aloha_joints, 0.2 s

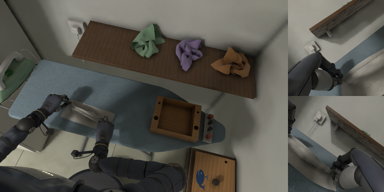R joints 31 32 -102 107 -52 -79 110, 410 -48 912, 60 13 -79, 79 8 61, 0, tips 15 45 121, 24 57 125, 6 56 124, -10 43 56, -22 42 51. L joints -17 21 -14 104 17 -9 2, 474 167 912, 55 -22 -81, -78 22 -59, 0, tips 14 -40 125, 24 -49 125, 5 -49 125, -10 -43 56, -22 -42 51. Torso joints 868. Base. Camera 120 -253 1833, 47 5 -88, 22 -97 7
[-0.290, 0.368, -0.252, 1.821, 0.291, -0.162, 0.033, 0.00, 0.014, -0.040, 0.125, 0.024, -0.049, 0.125, 0.005, -0.049, 0.125, -0.010, -0.043, 0.056, -0.022, -0.042, 0.051, 0.542, 0.560, -1.778, 1.859, -0.905, -1.375, 1.913, 0.00, 0.015, 0.045, 0.121, 0.024, 0.057, 0.125, 0.006, 0.056, 0.124, -0.010, 0.043, 0.056, -0.022, 0.042, 0.051, 0.868, 0.000, 0.000, 0.000]

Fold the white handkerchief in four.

[-0.295, 0.369, -0.253, 1.817, 0.289, -0.154, 0.032, 0.00, 0.019, -0.073, 0.110, 0.019, -0.035, 0.118, 0.005, -0.035, 0.117, -0.010, -0.043, 0.056, -0.021, -0.041, 0.052, 0.539, 0.562, -1.780, 1.861, -0.908, -1.377, 1.914, 0.00, 0.018, 0.064, 0.112, 0.021, 0.044, 0.120, 0.005, 0.044, 0.118, -0.010, 0.044, 0.056, -0.021, 0.042, 0.051, 0.868, 0.000, 0.000, 0.000]
